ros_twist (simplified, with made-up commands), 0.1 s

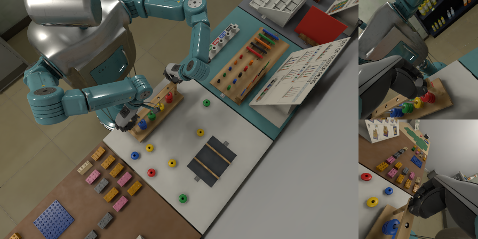R 449 -145 999, 0 0 -100, -17 -98 0, 21, tips 15 28 125, 22 64 125, 4 63 125. L 448 141 999, 0 0 -100, 98 17 0, 20, tips 16 -28 124, 22 -63 126, 4 -64 125. Base. Camera 772 -205 1882, -20 23 -95, 75 67 1

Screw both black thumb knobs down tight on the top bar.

right_twist: {linear: {x: 0.000, y: 0.000, z: 0.000}, angular: {x: 0.00, y: 0.00, z: 0.00}}
right_gripper: {position: 0.006}
right_thumb: {thumb_x: -0.006, thumb_y: -0.042, thumb_z: 0.011}
right_index: {index_x: -0.004, index_y: 0.018, index_z: 0.014}
right_middle: {middle_x: 0.000, middle_y: 0.000, middle_z: 0.000}
left_twist: {linear: {x: 0.002, y: -0.002, z: -0.003}, angular: {x: -0.01, y: -0.03, z: 0.06}}
left_gripper: {position: 0.006}
left_thumb: {thumb_x: 0.002, thumb_y: 0.050, thumb_z: 0.013}
left_index: {index_x: -0.003, index_y: -0.026, index_z: 0.008}
left_middle: {middle_x: 0.000, middle_y: 0.000, middle_z: 0.000}
cmd_vel: {linear: {x: 0.000, y: 0.000}, angular: {z: 0.00}}
